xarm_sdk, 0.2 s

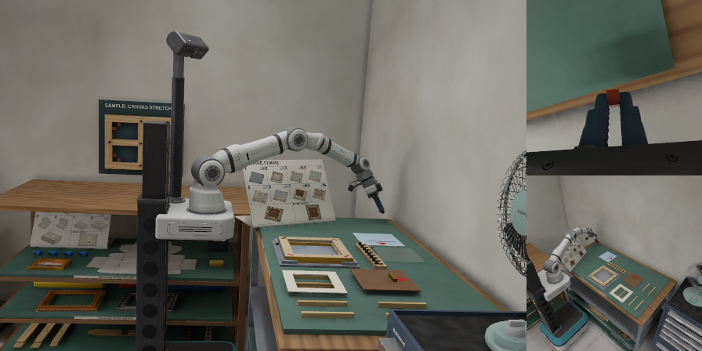R 861 186 78, 47 -18 -86, 36 93 0, 10. Base. Camera 60 -1975 567, 11 98 -16, 99 -10 5
arm.set_servo_cartesian([860.6, 186.4, 78.5, 180.0, 30.2, 158.6])
arm.set_gripper_position(80)
base.move(0.0, 0.0, 0.0)

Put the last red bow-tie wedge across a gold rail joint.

arm.set_servo_cartesian([812.9, 149.3, 87.1, 180.0, 30.2, 147.1])
arm.set_gripper_position(0)
